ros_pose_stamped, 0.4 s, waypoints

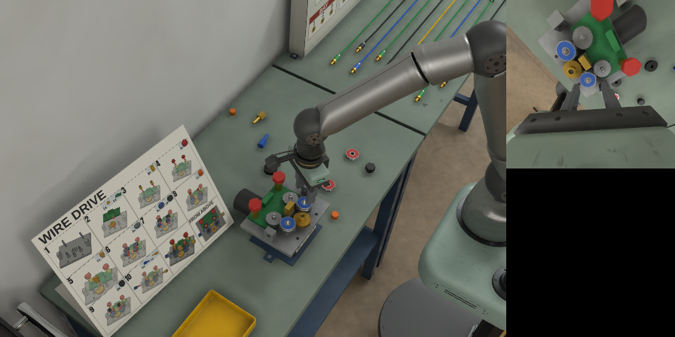R 424 256 152, 0 0 -100, 87 -49 0, 41. Base. Camera 43 991 1249, 37 -51 -78, -82 -58 -1
pose: {position: {x: 0.4245, y: 0.2565, z: 0.1519}, orientation: {x: 0.863, y: 0.504, z: 0.000, w: 0.002}}
gripper: {position: 0.0411}
base: {forward: 0.0000, left: 0.0000, turn_left: 0.000}

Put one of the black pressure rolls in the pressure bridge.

pose: {position: {x: 0.4585, y: 0.1913, z: 0.1593}, orientation: {x: 0.818, y: 0.575, z: 0.001, w: 0.002}}
gripper: {position: 0.0491}
base: {forward: 0.0000, left: 0.0002, turn_left: 0.000}
